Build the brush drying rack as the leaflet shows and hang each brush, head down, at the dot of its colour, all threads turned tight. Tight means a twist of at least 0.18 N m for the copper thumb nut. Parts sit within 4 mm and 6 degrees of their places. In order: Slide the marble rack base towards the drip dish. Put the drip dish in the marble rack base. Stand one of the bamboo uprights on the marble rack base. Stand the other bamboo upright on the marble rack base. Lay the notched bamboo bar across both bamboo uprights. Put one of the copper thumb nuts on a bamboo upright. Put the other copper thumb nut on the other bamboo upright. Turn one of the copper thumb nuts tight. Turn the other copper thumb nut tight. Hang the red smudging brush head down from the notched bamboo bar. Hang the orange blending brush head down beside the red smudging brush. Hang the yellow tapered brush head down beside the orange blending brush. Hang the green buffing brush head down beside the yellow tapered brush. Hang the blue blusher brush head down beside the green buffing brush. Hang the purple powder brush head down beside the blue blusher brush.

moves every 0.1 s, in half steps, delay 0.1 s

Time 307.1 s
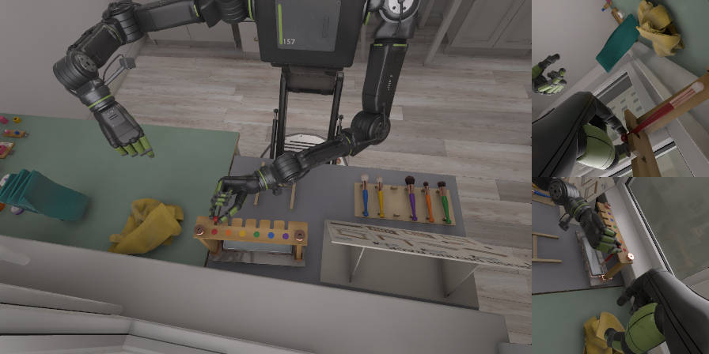C560 R409645357500600499564499423022t515521624i515572625m507544574r490540566l479539560e389616446 L455668313455500411589502455003t515466624i516441625m506455563r490457556l478459551e564671382

L502500498
hold
hold
hold
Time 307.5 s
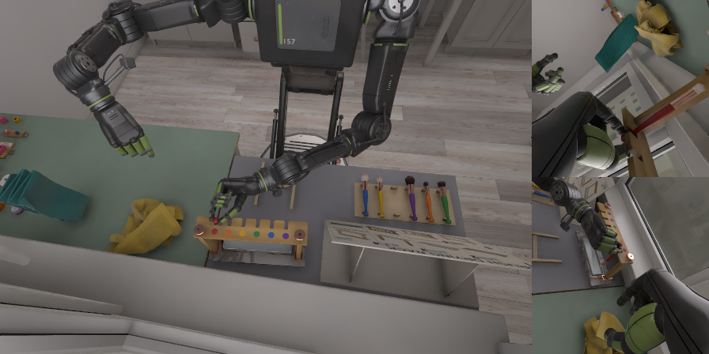C560 R409645357500600499564499423022t515521624i515572625m507544574r490540566l479539560e389616446 L455668313455500411589502455003t515466624i516441625m506455563r490457556l478459551e564671382

Lt501496499i501504499
Lt501500500i500501500
Lt500502500i500498500
Lt500504500i499496500
Lt500504500i499496500
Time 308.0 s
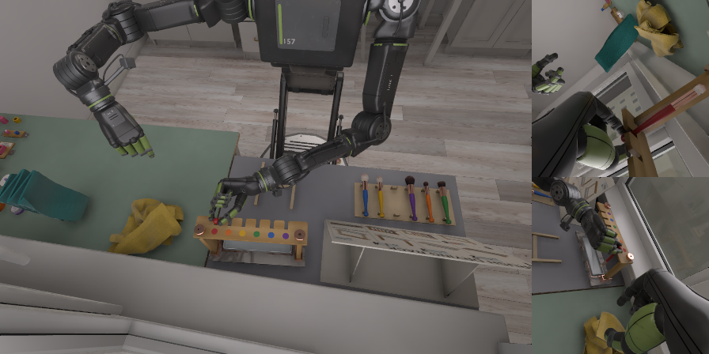C560 R409645357500600499564499423022t515521624i515572625m507544574r490540566l479539560e389616446 L455668313455500411589502455005t515467624i516439626m506455563r490457556l478459551e565671382

Lt500504500
hold
Lt501502500
Lt501501500
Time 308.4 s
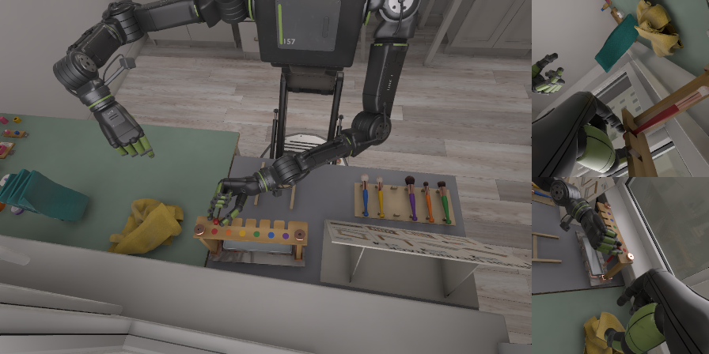C560 R409645357500600499564499423022t515521624i515572625m507544574r490540566l479539560e389616446 L455668313455500411589502455011t515471624i515435626m506455563r490457556l478459551e565671382

hold
hold
Lt500499500
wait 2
L505494509
L511490517
L519484533m500501503r500502502l500501501
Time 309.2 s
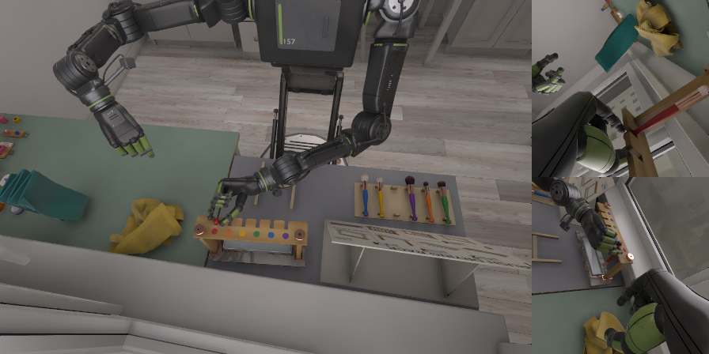C560 R409645357500600499564499423022t515521624i515572625m507544574r490540566l479539560e389616446 L455668313455500411589502455011t515471624i515435626m506455563r490457556l478459551e565671382

L530482548t500501500m500500504r500501503l500501503
L549488553506498499500m500501508r500502507l500500505
L568494548512496496500i500500499l500500504e527542569
L584502532517496493500m500499504r500500504l500501502e539532557
